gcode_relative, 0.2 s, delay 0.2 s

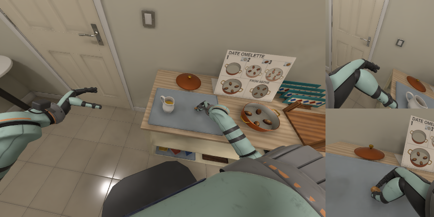R 426 -402 27, 39 33 -86, 65 -76 0, 4, tips 13 27 104, 13 50 105, 6 37 59. L 452 107 286, 13 -89 -45, -99 -16 3, 81, tips 13 10 103, 18 -89 104, 3 -89 105. Base. Camera 115 -27 605, 54 -22 -81, -34 -94 3

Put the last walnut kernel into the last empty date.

T1 G91 G1 X-9.6 Y-25.9 Z13.3 A0.0 B0.0 C-6.0 S0.0
T1 M100 (middle) 0.0 0.1 -2.9
